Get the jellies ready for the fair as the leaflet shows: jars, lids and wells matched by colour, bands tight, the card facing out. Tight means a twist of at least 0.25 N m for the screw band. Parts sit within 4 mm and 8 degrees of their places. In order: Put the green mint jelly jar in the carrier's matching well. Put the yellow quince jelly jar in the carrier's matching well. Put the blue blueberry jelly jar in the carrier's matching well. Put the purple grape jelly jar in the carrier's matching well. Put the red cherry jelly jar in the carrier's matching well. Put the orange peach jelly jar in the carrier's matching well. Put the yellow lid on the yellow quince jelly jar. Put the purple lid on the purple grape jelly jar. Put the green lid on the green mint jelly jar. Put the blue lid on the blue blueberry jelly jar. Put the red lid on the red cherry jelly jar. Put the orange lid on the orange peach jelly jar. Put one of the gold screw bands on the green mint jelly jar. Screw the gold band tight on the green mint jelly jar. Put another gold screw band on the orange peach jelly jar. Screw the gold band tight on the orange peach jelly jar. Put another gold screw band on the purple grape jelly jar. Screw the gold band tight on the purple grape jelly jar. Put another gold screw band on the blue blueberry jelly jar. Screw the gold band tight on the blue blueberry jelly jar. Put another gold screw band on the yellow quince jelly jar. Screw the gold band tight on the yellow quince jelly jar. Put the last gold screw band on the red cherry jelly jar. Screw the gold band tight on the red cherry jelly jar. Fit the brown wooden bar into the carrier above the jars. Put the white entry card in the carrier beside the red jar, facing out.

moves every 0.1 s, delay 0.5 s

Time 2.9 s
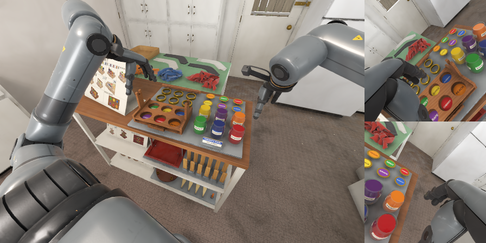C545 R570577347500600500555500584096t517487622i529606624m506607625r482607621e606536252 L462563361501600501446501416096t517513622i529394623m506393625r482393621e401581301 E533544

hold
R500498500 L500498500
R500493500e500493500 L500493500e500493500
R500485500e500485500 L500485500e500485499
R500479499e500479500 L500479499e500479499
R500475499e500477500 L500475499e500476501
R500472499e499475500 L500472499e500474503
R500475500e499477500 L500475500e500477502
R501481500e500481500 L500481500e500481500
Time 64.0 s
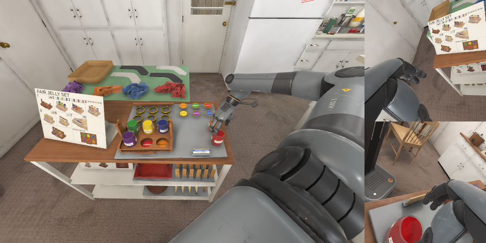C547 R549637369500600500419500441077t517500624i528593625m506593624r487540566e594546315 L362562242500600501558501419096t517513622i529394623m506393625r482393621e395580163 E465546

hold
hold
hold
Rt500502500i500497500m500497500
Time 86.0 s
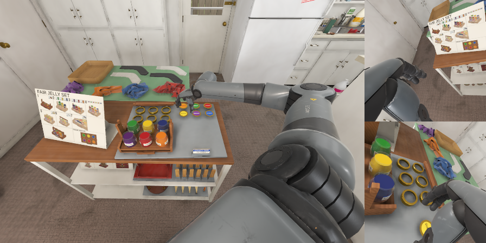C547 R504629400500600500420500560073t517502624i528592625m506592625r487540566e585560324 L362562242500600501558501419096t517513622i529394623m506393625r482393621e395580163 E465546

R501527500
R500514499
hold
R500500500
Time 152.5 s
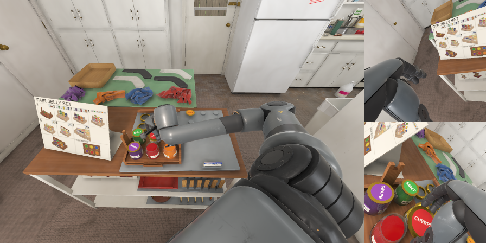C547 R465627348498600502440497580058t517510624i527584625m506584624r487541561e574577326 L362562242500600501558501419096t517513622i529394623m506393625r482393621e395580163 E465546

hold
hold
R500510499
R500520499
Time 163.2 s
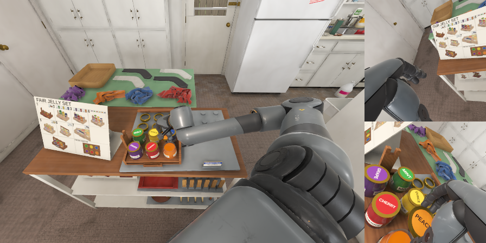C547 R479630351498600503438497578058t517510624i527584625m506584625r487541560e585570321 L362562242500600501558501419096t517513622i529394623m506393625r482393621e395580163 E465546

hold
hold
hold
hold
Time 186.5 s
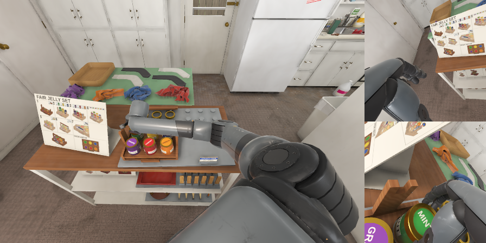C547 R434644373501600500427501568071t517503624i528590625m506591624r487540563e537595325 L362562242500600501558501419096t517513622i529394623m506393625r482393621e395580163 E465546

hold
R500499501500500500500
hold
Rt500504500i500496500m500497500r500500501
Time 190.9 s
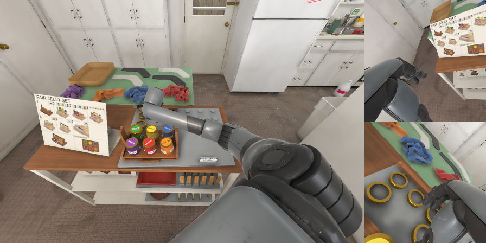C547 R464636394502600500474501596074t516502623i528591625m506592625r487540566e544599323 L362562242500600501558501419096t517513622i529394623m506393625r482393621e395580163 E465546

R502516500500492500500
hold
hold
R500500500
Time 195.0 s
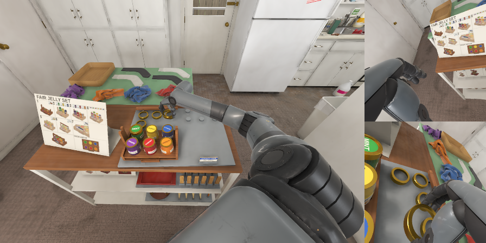C547 R477638401501600500415500553063t516507623i527586625m506586624r487541557e562587327 L362562242500600501558501419096t517513622i529394623m506393625r482393621e395580163 E465546

R501496445499484500500
R501500445499484500500t501519499e520493489
R501510450499484500500t501518499
R501520457499484500500
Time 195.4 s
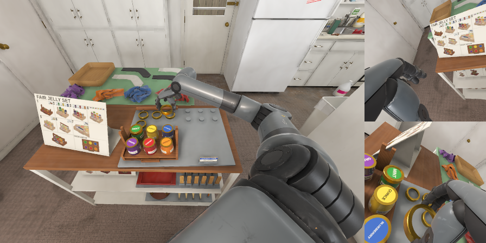C547 R478620387500600501405500532063t516506624i527586625m506586624r486542556e572580326 L362562242500600501558501419096t517513622i529394623m506393625r482393621e395580163 E465546

R501526474499487500500
R500525490499491501500
R500516498
R500506500499499500500
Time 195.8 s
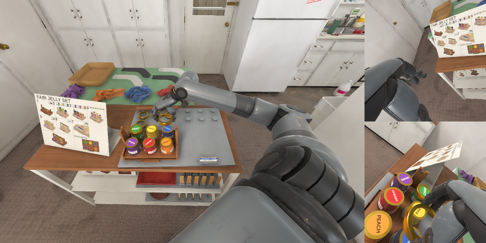C547 R479618363500600501400500508063t517507624i527586625m506586624r486543557e581577322 L362563242500600501558501419096t517513622i529394623m506393625r482393621e395580163 E465546

hold
hold
hold
hold
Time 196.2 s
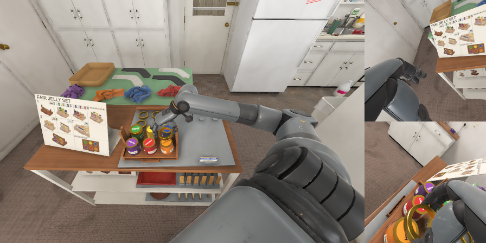C547 R479628351500600501401500489063t517507624i527586625m506586624r486543557e584580319 L362563242500600501558501419096t517513622i529394623m506393625r482393621e395580163 E465546

hold
R501499501
hold
hold
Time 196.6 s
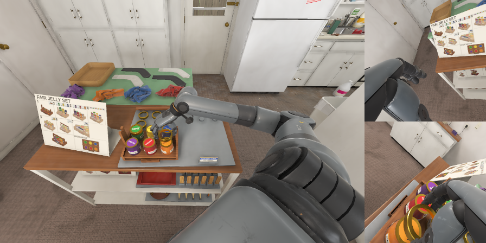C547 R479629351500600500401500488063t517507624i527586625m506586624r486543557e583581319 L362563242500600501558501419096t517513622i529394623m506393625r482393621e395580163 E465546

hold
R498510499501499497500
R496521499501499494500
R495525499500500493500
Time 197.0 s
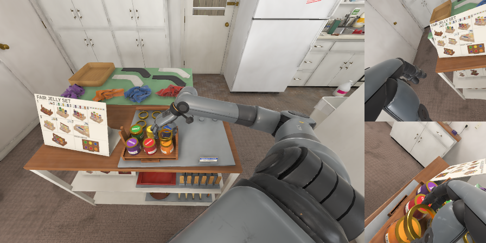C547 R479629351500600500401500488063t517507624i527586625m506586624r486543557e583581319 L362563242500600501558501419096t517513622i529394623m506393625r482393621e395580163 E465546

R495523498500500493500
R498516499
R500508499
R502504500
R503502500
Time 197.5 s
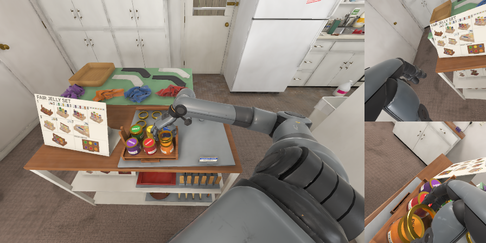C547 R478633351504600501401504487063t517507624i527586625m506586624r486543557e581582320 L362563242500600501558501419096t517513622i529394623m506393625r482393621e395580163 E465546

R502502500500500501500
R500503500500500502500
R501504500500500504500
R501504500500500506500
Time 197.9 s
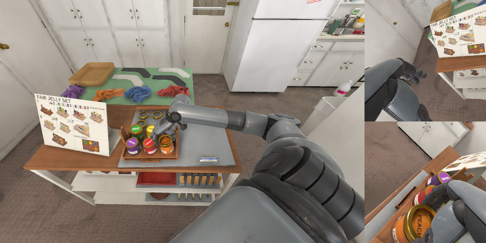C547 R478641351511599500401511487063t517507624i527586625m506586624r486543557e578585320 L362563242500600501558501419096t517513622i529394623m506393625r482393621e395580163 E465546

R501503500500500506500
R501502500500500505500
R501501500
hold
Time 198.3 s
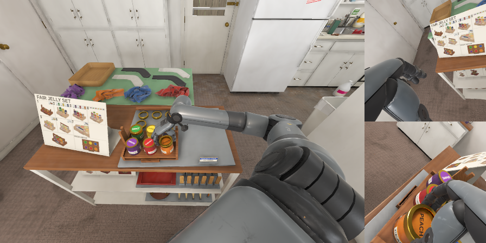C547 R478642351509600501401509487063t517507624i527586625m506586624r486543557e578586320 L362563242500600501558501419096t517513622i529394623m506393625r482393621e395580163 E465546

Ri500493500m500491499
hold
R500500500500501500500t501520499i499492500m500490499
R500502500500504500500t502522498i499491499
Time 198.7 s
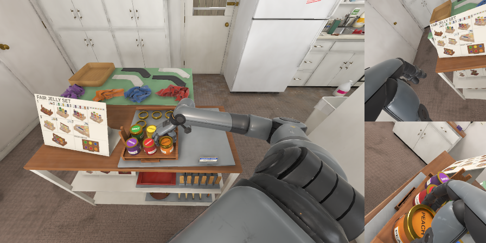C547 R478643351501600500401501487063t517507624i527585625m506586625r486543557e581586317 L361563242500600501558501419096t517513622i529394623m506393625r482393621e395580163 E465546

R500504500500508500500i499490499m500489498
R500506500500513500500
R500506501500519500500t501521498
R500505501500531500500t501520498i500492500m500490499
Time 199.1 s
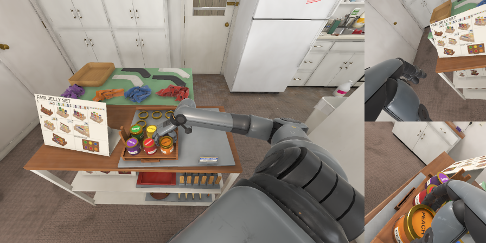C547 R479643351501600501401501487063t517507624i527585625m506586625r486543557e581586317 L362563242500600501558501419096t517513622i529394623m506393625r482393621e395580163 E465546

R500505501500542500500t501519499m500491499
R500504501500546500500t501518499i500493500m500492499
R501504501500547500500t501517499i500494500
R500505501500548500500t501516499m500492499
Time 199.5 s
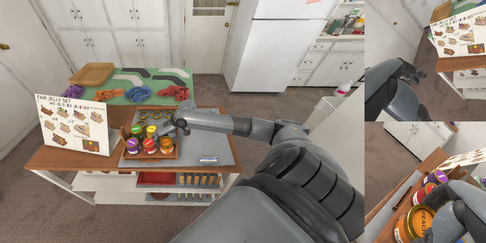C547 R478644351500600501400500498062t517507624i527585624m506585624r486543557e583587316 L362563242500600501558501419096t517513622i529394623m506393625r482393621e395581163 E465546

R500505501500548499500
R501504501500547499500m500493499
R501504501500548499500
R501505500500548499500t501515500m500493500
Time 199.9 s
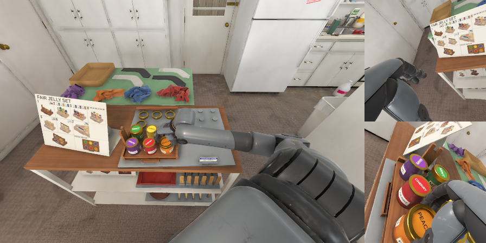C547 R478644351501600500414500552063t517506623i527585625m506586624r486543557e583597307 L361563242500600501558501419096t517513622i529394623m506393625r482393621e395581163 E465546

R500505500500544499500i500494500
R500504499500528499500
R501504499500510499500
Rt502517499i500493500m500491499
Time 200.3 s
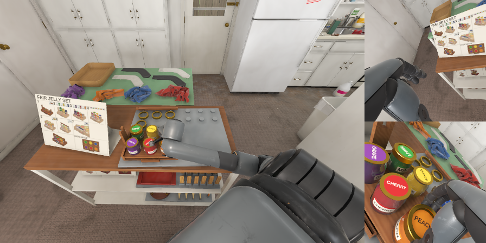C547 R478644351500600500469500595063t517506623i527585625m506586624r486543557e570613298 L362563242500600501558501419096t517513622i529394623m506393625r482393621e395580163 E465546

Rt502518499i500492500m500490499
R500500500500500500500t501514499i500494500m500493499
Rt500504500i500498500m500498500
R500501500499499499500t500499500i500501500m500501500
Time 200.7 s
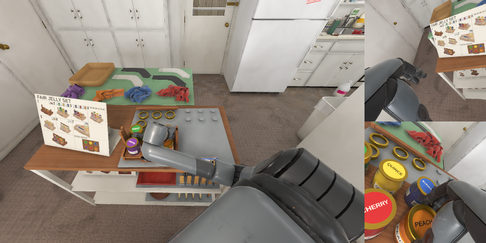C547 R478644352500600500527500596063t516507623i527585625m506586625r486543557e553620294 L362563242500600501558501419096t517513622i529394623m506393625r482393621e395580163 E465546

R500499499499495499500t500499500
R500497499500489500500t500498500i500502500m500502500
R500497500500475500500t500498500i500502500m500502500
R501499500500460500500t500497500i500503500m500503500
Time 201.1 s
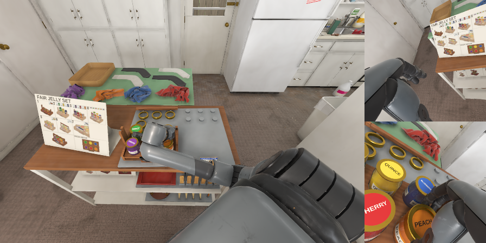C547 R478644352500600500528500596063t517507623i527586625m506586625r486543557e552620294 L362563242500600501558501419096t517513622i529394623m506393625r482393621e395580163 E465546

R501500499500453501500t500498500m500501500r500500501e549479509
R501500499499452501500t500499500r500499505
R501500500499451501500t500501500r500497507
R500500500500451501500r500498507
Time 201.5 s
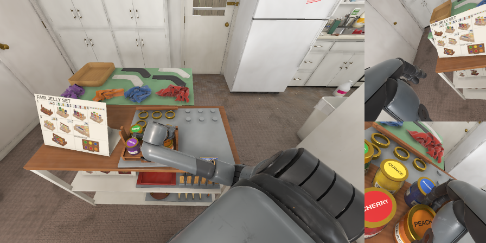C547 R478644351501600500520500598067t517505623i527588625m506588625r486543557e554620294 L362563242500600501558501419096t517513622i529394623m506393625r482393621e395580163 E465546

R500499500500451501500r500499505
R500498500499452501500
R501499501499452501500
R501499501499455501500r500500501
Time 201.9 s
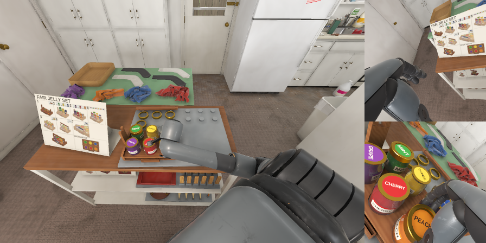C547 R478643351502600500456501590072t517502623i528590625m506590625r486543558e572611298 L361562242500600501558501419096t517513622i529394623m506393625r482393621e395580163 E465546

R500498501499472502500
R500498501499490501500
hold
hold
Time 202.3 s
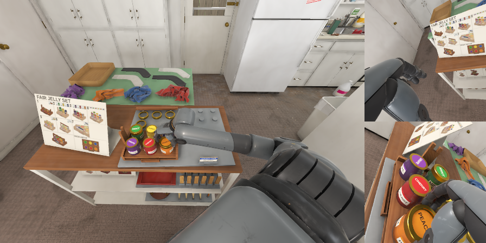C547 R478643350502600501407501537071t517503623i528590625m506590625r487540566e583596308 L362562242500600501558501419096t517513622i529394623m506393625r482393621e395580163 E465546

hold
hold
Rt500506500i500495500m500495500
hold
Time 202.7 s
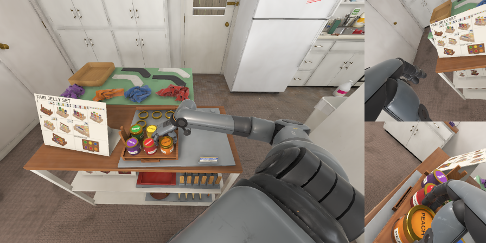C547 R478643350500600501400500494071t517503623i528590625m506590625r487540567e583587316 L362563242500600501558501419096t517513622i529394623m506393625r482393621e395580163 E465546

R500499500500503500500t500501500i500495500m500495500
R499500500500507500500t500507500i500498500m500497499
R499502500500511500500t501520499i500493500m500492499r500500497
R500505500500515500500t502532497i499488500m500487498
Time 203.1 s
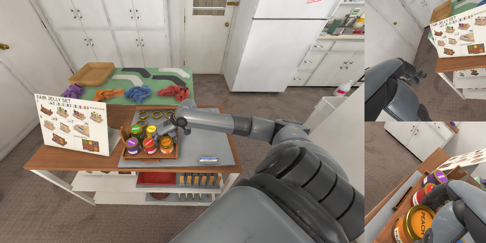C547 R478643351500600500400500495070t517503623i528590625m506590625r487540567e582587316 L362563242500600501558501419096t517513622i529394623m506393625r482393621e395580163 E465546

R500506500501524500500t502531496i499487499m500487498r500500497
R500507500500536499500t502529496m500486498r500500497
R500506501500542499500t502524498i499489500m500488499r500500497
R500505501500545499500t502515499i500494500m500492499r500500497
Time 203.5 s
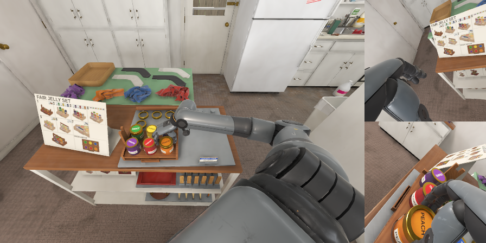C547 R478643351501600500400501502065t517505623i527586625m506587624r487540567e583587315 L362563242500600501558501419096t517513622i529394623m506393625r482393621e395580163 E465546

R500505501500546499500t501513500i500495500m500493500r500500497
R500506501500545499500t501515499i500494500
R500505500500546499500t501517499i500493500m500492499r500501497
R501505500500545499500t502520499i499492500m500491499
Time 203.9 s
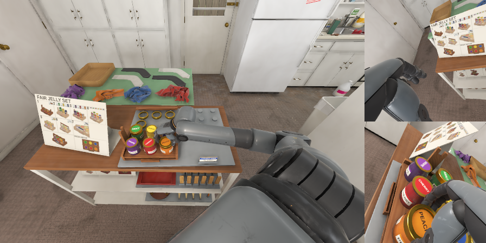C547 R478644351500600500409500542062t516508623i527585624m506587624r487541562e584593310 L361562242500600501558501419096t517513622i529394623m506393625r482393621e395580163 E465546

R500505500500545499500m500490499
R500505500499545499500r500501499
R500505500499535499500
R500505499499517498500
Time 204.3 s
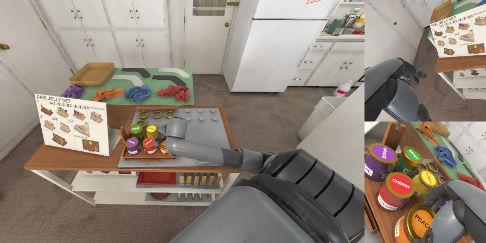C547 R478644351500600500456500590063t516507623i527585625m506587624r487541559e575609300 L362563242500600501558501419096t517513622i529394623m506393625r482393621e395580163 E465546

hold
hold
R501501500500499500500t502515499i500494500m500492499
R501501499499498500500t500505500i500498500m500497500
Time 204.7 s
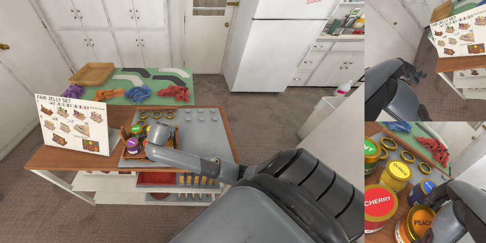C547 R478644352499600500520500598062t516507623i527585625m506587624r487542557e557619294 L362563242500600501558501419096t517513622i529394623m506393625r482393621e395580163 E465546

R500500499499495499500t499500500i500501500m500501500
R500498499499490499500t499499500i500501500m500501500
R501498500500475500500t499498500i500502500m500502500
R501499500500459501500t500498500i500502500m500502500
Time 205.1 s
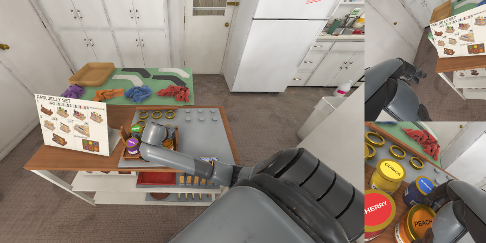C547 R478644352500600500528500596063t516507623i527585625m506587624r486542556e551620294 L362563242500600501558501419096t517513622i529394623m506393625r482393621e395580163 E465546

R501500500500452501500t500498500i500502500e549479509
R501500500499451501500t500498500i500502500m500501500r500500501
R500500500499451501500t500499500r500499505
R500499500500451501500r500499505
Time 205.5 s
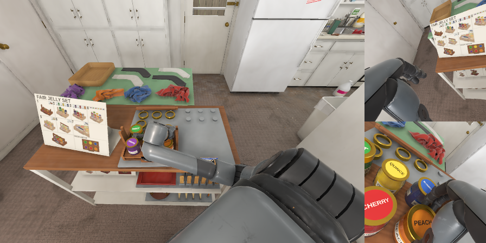C547 R478644351501600499516500599067t516505623i527587625m506589624r486542556e554620294 L362563242500600501558501419096t517513622i529394623m506393625r482393621e395580163 E465546

R500499500500451501500t501500500r500499505
R500499500499451501500r500499505
R501499501499451501500r500499505
R501498501499455501500
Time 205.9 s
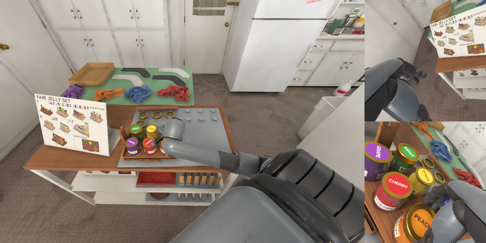C547 R478644351501600500448501585071t516503623i527590625m506590624r487542557e572612298 L361562242500600501558501419096t517513622i529394623m506393625r482393621e395580163 E465546

R500498501499472502500
R499498500500490501500
hold
hold
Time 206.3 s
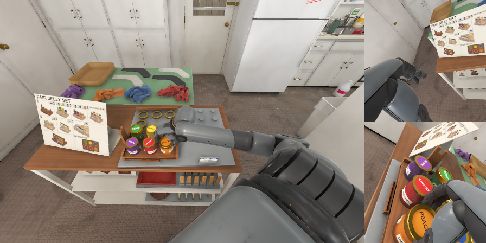C547 R478644351502600501404501528071t517503623i528590625m506590624r487540564e583596308 L362562242500600501558501419096t517513622i529394623m506393625r482393621e395580163 E465546

hold
hold
Rt500505500i500495500m500495500
R500499500499501500500
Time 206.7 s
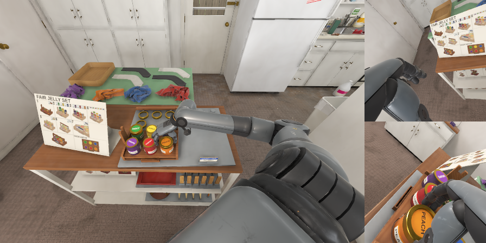C547 R478643351500600501400500494071t517503623i528590625m506590624r487540566e583587316 L362562242500600501558501419096t517513622i529394623m506393625r482393621e395580163 E465546

R500499500500503500500t500505500i500495500m500495500
R500499500500506500500t500507500i500498500m500498500
R500501500500511500500t501519499i499492500m500492499r500500498
R500504500500516500500t502531497i499486500m500487498r500500497
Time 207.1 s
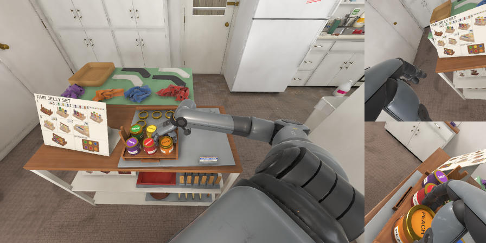C547 R478643351500600501400500494071t517503623i528590625m506590624r487540566e582587316 L362562242500600501558501419096t517513622i529394623m506393625r482393621e395580163 E465546

R500506500500524500500t502531496i499485499m500486497
R500506500500535500500i499485499m500486498r500500497
R500506500500543499500t503527497i499486499m500487498r500500497
R500505500500545499500t504525497i499488499m500488498r500500497
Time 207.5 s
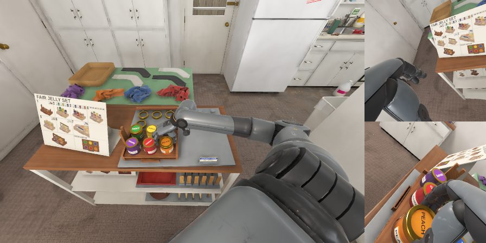C547 R478643351500600500400500501065t516506623i527587625m506587625r487540566e583587315 L362562242500600501558501419096t517513622i529394623m506393625r482393621e395580163 E465546

R500505501500545499500t504523498m500489499r500500497
R500505500501546499500t504521499i499490500m500490499
R500505500501546499500t503520499i499491500m500492499r500501497
R500505500500545499500t502518499
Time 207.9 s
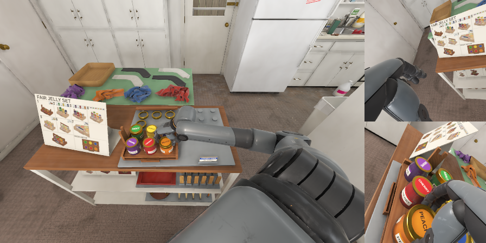C547 R478644351500600500409500542062t515507623i527586625m506586624r487540563e584593310 L361562242500600501558501419096t517513622i529394623m506393625r482393621e395580163 E465546

R500505500500545499500i499491500
R500505500500545499500r500501499
R500504500500535499500
R500504499500517499500
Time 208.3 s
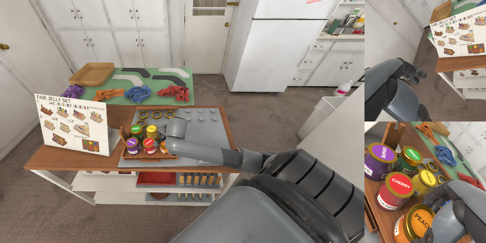C547 R478644351500600500456500590063t517507623i527586625m506586624r487540559e575609300 L362562242500600501558501419096t517513622i529394623m506393625r482393621e395580163 E465546

hold
hold
hold
R500501500t501509500i500495500m500496500
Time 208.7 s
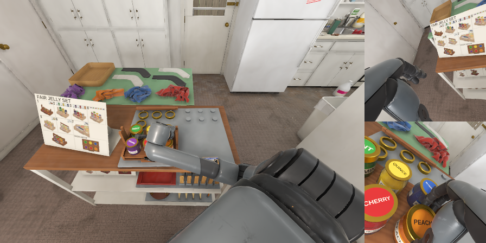C547 R478644352499600500521500598063t516507623i527586625m506586624r487542557e556619294 L362562242500600501558501419096t517513622i529394623m506393625r482393621e395580163 E465546

R500501500499498499500t499500500i500499500m500499500
R500500500500495499500t500499500i500501500m500501500
R500499499500489500500t500499500i500502500m500502500
R500499499500475500500t500499500i500502500m500502500
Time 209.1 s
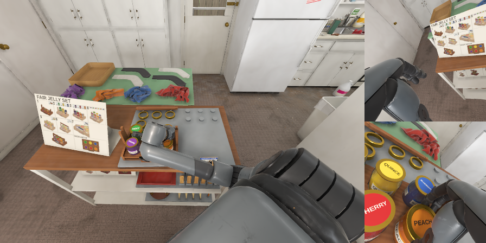C547 R478644352499600500529500596063t517507623i527586625m506586624r487542557e551621293 L361562242500600501558501419096t517513622i529394623m506393625r482393621e395580163 E465546

R501500500500462500500t500498500i500503500m500503500
R501500500500456500500t500498500i500502500e545481509
R501499500500454500500t500498500r500499502
R500500500499455501500t500499500r500499505
